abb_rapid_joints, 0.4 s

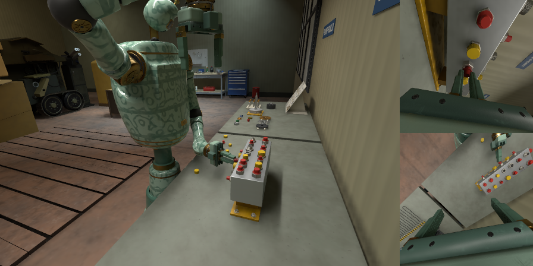R joints 142 59 -114 103 -110 131 -161, 383 -333 1383, 0 0 -100, 42 91 0, 110. L joints 10 10 -66 80 -83 -49 37, 404 -56 965, 92 -40 0, 1 2 100, 14. Torso joints 494. Base. Camera 588 -859 1395, -36 87 -34, 93 37 -4
T_ROB_R: MoveAbsJ [141.9,59.2,-114.2,102.6,-109.7,131.0,-161.2], vmax, fine, tool0;
T_ROB_R: g_MoveTo 110.0;
T_ROB_L: MoveAbsJ [9.7,9.5,-66.3,80.3,-83.3,-48.6,36.5], vmax, fine, tool0;
T_ROB_L: g_MoveTo 14.3;
Set_torso [493.9];
Set_base [0.0,0.0,0.0];

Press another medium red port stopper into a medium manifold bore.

T_ROB_R: MoveAbsJ [141.4,58.8,-114.3,101.7,-109.6,130.7,-161.6], vmax, fine, tool0;
T_ROB_L: MoveAbsJ [12.5,8.3,-65.6,77.1,-83.0,-46.8,37.5], vmax, fine, tool0;
T_ROB_L: g_MoveTo 0.4;
Set_base [-0.4,0.1,0.0];
